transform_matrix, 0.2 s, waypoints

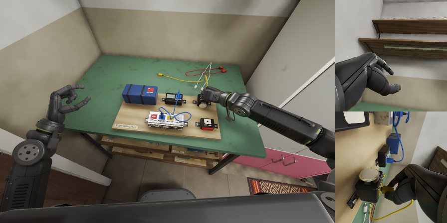R 561 -209 80, 82 -2 -57, 14 97 17, 1, tips 11 30 104, 14 48 106, 6 38 53, -9 36 47, -19 35 42. L 431 255 239, 68 -71 -16, -53 -34 -78, 15, tips 13 -20 105, 13 -59 105, 6 -37 62, -8 -34 55, -18 -33 50. Base. Head -3 53. Camera 124 -3 532, 60 -3 -80, -5 -100 0
right matrix: -0.548 0.144 0.824 0.561 0.222 0.975 -0.022 -0.209 -0.807 0.171 -0.566 0.080; gripper: 0.001; thumb: 0.011 0.030 0.104; index: 0.014 0.048 0.106; middle: 0.006 0.038 0.053; ring: -0.009 0.036 0.047; little: -0.019 0.035 0.042
left matrix: -0.497 -0.533 0.685 0.431 -0.618 -0.337 -0.711 0.255 0.610 -0.776 -0.161 0.239; gripper: 0.015; thumb: 0.013 -0.020 0.105; index: 0.013 -0.059 0.105; middle: 0.006 -0.037 0.062; ring: -0.008 -0.034 0.055; little: -0.018 -0.033 0.050
base: 0.000 0.000 0.000
head: -0.049 0.928

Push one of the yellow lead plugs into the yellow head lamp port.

right matrix: -0.542 0.142 0.828 0.561 0.271 0.963 0.012 -0.212 -0.795 0.231 -0.561 0.072; gripper: 0.000; thumb: 0.016 0.053 0.093; index: 0.019 0.021 0.091; little: -0.018 0.034 0.043
left matrix: -0.495 -0.535 0.685 0.431 -0.618 -0.337 -0.710 0.255 0.611 -0.775 -0.164 0.239; gripper: 0.014; index: 0.013 -0.058 0.105; middle: 0.005 -0.036 0.062; ring: -0.009 -0.034 0.056
head: -0.046 0.928
